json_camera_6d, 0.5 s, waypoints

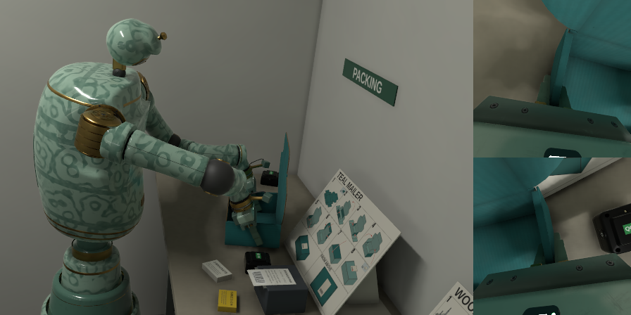R 69 258 1772, 38 87 30, -4 34 -94, 9. L 77 174 2007, 39 87 30, -2 34 -94, 9. Base. Camera 869, 10 -93 -34
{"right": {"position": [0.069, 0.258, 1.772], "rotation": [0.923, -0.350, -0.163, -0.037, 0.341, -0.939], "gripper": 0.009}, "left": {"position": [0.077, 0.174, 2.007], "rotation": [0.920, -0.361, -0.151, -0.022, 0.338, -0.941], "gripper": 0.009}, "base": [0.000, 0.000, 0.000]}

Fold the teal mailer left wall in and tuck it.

{"right": {"position": [0.068, 0.262, 1.773], "rotation": [0.923, -0.349, -0.164, -0.037, 0.342, -0.939], "gripper": 0.034}, "left": {"position": [0.076, 0.176, 2.008], "rotation": [0.919, -0.363, -0.153, -0.023, 0.337, -0.941], "gripper": 0.034}, "base": [0.000, 0.000, 0.000]}
